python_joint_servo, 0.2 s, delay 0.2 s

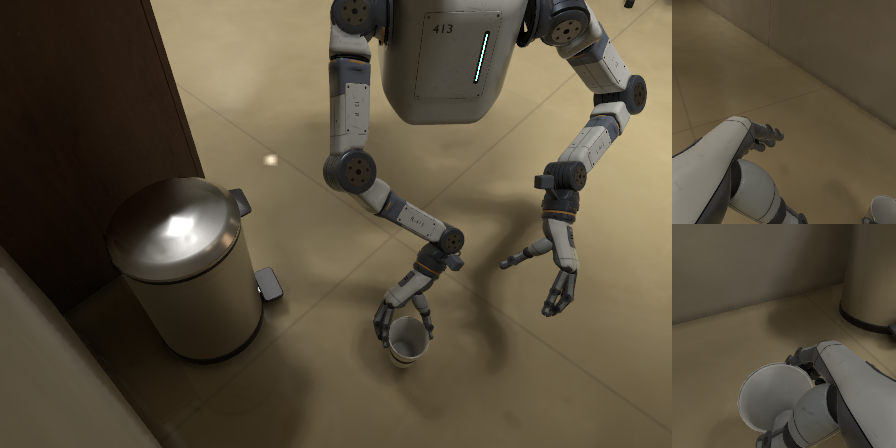R joints 45 7 -113 68 10 -91 -166, 434 -81 122, 65 10 -75, 15 -99 0, 76, tips 15 2 126, 21 95 126, 4 91 125, -12 90 122, -27 92 108. L joints -9 48 -30 122 -2 -41 103, 406 135 264, 32 -60 -73, -88 -47 0, 96, tips 15 12 123, 21 -106 124, 4 -106 125, -13 -107 122, -28 -104 102. Torso joints 19. Camera 900 -224 1066, -64 0 -77, 2 100 -2
right.servo_j([0.792, 0.116, -1.980, 1.187, 0.167, -1.582, -2.892])
right.gripper.move(0.076)
right.move_thumb(0.015, 0.002, 0.126)
right.move_index(0.021, 0.095, 0.126)
right.move_middle(0.004, 0.091, 0.125)
right.move_ring(-0.012, 0.090, 0.122)
right.move_little(-0.027, 0.092, 0.108)
left.servo_j([-0.156, 0.834, -0.515, 2.133, -0.033, -0.722, 1.802])
left.gripper.move(0.096)
left.move_thumb(0.015, 0.012, 0.123)
left.move_index(0.021, -0.106, 0.124)
left.move_middle(0.004, -0.106, 0.125)
left.move_ring(-0.013, -0.107, 0.122)
left.move_little(-0.028, -0.104, 0.102)
torso.move(0.019)

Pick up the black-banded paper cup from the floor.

right.servo_j([0.726, 0.014, -1.991, 0.998, 0.151, -1.506, -2.883])
right.gripper.move(0.061)
right.move_thumb(0.015, 0.008, 0.126)
right.move_index(0.021, 0.092, 0.127)
right.move_middle(0.004, 0.087, 0.125)
right.move_ring(-0.012, 0.091, 0.122)
right.move_little(-0.028, 0.092, 0.108)
left.servo_j([-0.147, 0.843, -0.519, 2.113, -0.022, -0.714, 1.791])
